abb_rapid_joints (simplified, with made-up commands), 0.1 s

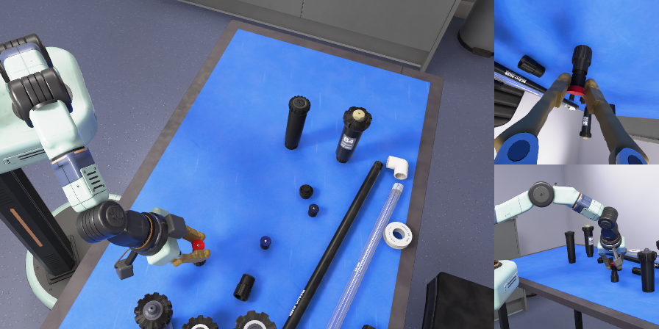R joints 83 58 66 45 56 -103, 241 -395 62, 60 -6 -80, 10 100 0, 18. Torso joints 623. Camera 149 -726 828, 27 50 -82, 91 -42 5
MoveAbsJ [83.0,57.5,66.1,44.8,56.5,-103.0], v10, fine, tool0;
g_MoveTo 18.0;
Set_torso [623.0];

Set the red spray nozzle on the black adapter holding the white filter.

MoveAbsJ [85.7,58.9,68.3,52.4,57.3,-111.7], v400, fine, tool0;
g_MoveTo 0.0;
